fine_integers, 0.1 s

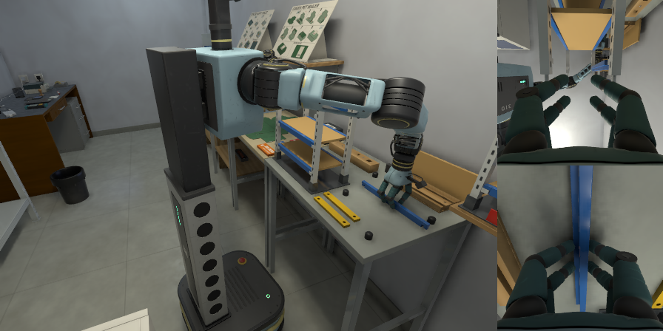R 489 -371 795, 0 0 -100, -98 18 0, 13, tips 19 -14 130, 19 15 131, -19 15 131, -19 -14 130. L 447 178 1127, -17 -92 -35, 98 -18 0, 30, tips 18 23 131, 19 -24 131, -19 -23 131, -19 23 131. Base. Camera -310 -765 1350, 44 77 -47, 86 -51 -3
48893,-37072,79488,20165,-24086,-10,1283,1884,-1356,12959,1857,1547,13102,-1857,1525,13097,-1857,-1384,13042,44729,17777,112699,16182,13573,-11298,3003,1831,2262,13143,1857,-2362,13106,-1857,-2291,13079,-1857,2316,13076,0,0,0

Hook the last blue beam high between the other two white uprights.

48866,-37114,80466,20166,-24090,9,38,1879,1831,10856,1857,-3130,9114,-1857,-3154,9157,-1857,3305,8992,44703,17773,112709,16182,13572,-11298,3023,1832,2258,13147,1857,-2347,13099,-1857,-2282,13085,-1857,2366,13077,2,4,-2
